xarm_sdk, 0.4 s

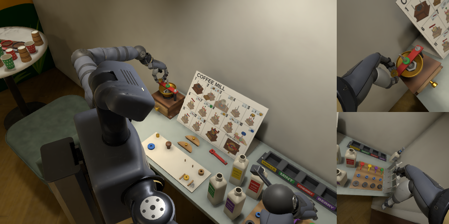R 440 -329 1140, 0 0 -100, 100 0 0, 96, tips 15 -12 123, 21 106 124, 4 106 125, -13 107 122, -28 104 102. L 437 634 967, -1 -1 -100, -100 -4 1, 19, tips 15 -30 124, 24 -64 125, 6 -64 125, -10 -41 57, -22 -41 51. Base. Camera -23 -544 1939, 28 66 -70, 91 -41 -1
right.set_servo_cartesian([440.5, -329.3, 1139.9, -180.0, -0.1, 90.0])
right.set_gripper_position(850)
right.move_thumb(14.9, -12.0, 123.1)
right.move_index(21.1, 105.6, 124.2)
right.move_middle(3.9, 106.3, 125.3)
right.move_ring(-12.5, 106.7, 121.6)
right.move_little(-28.1, 104.4, 102.2)
left.set_servo_cartesian([437.0, 634.0, 966.6, 179.5, -0.4, -87.5])
left.set_gripper_position(164)
left.move_thumb(15.4, -30.5, 124.0)
left.move_index(23.6, -63.6, 125.3)
left.move_middle(6.3, -64.4, 124.8)
left.move_ring(-10.2, -41.2, 56.8)
left.move_little(-21.7, -41.1, 51.3)
base.move(0.0, 0.0, 0.0)

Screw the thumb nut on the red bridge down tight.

right.set_servo_cartesian([440.5, -329.2, 1139.9, -180.0, 0.0, 90.0])
left.set_servo_cartesian([437.1, 634.5, 966.6, 179.6, -0.4, -123.1])
left.set_gripper_position(39)
left.move_thumb(14.6, -35.3, 122.2)
left.move_index(23.1, -61.7, 124.3)
left.move_middle(6.3, -62.3, 123.8)
left.move_ring(-10.2, -43.2, 55.8)
left.move_little(-21.6, -41.9, 50.6)
